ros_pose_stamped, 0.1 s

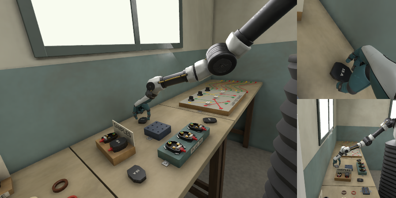R 505 -562 28, 0 0 -100, 95 -33 0, 39, tips 15 10 124, 15 83 125, 6 44 74, -10 40 66, -21 39 60. Base. Camera 451 198 375, 1 -95 -30, -100 2 -9
pose: {position: {x: 0.5047, y: -0.5625, z: 0.0280}, orientation: {x: -0.814, y: -0.580, z: 0.001, w: 0.000}}
gripper: {position: 0.0386}
thumb: {thumb_x: 0.0148, thumb_y: 0.0101, thumb_z: 0.1245}
index: {index_x: 0.0151, index_y: 0.0834, index_z: 0.1253}
middle: {middle_x: 0.0060, middle_y: 0.0440, middle_z: 0.0743}
ring: {ring_x: -0.0098, ring_y: 0.0405, ring_z: 0.0660}
little: {little_x: -0.0214, little_y: 0.0393, little_z: 0.0598}
base: {forward: 0.0000, left: 0.0000, turn_left: 0.000}

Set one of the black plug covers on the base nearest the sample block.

pose: {position: {x: 0.5049, y: -0.5627, z: 0.0182}, orientation: {x: -0.814, y: -0.580, z: 0.001, w: -0.001}}
gripper: {position: 0.0385}
thumb: {thumb_x: 0.0147, thumb_y: 0.0101, thumb_z: 0.1243}
index: {index_x: 0.0149, index_y: 0.0837, index_z: 0.1252}
middle: {middle_x: 0.0060, middle_y: 0.0440, middle_z: 0.0744}
ring: {ring_x: -0.0098, ring_y: 0.0406, ring_z: 0.0666}
little: {little_x: -0.0212, little_y: 0.0393, little_z: 0.0599}
base: {forward: -0.0001, left: -0.0001, turn_left: 0.000}
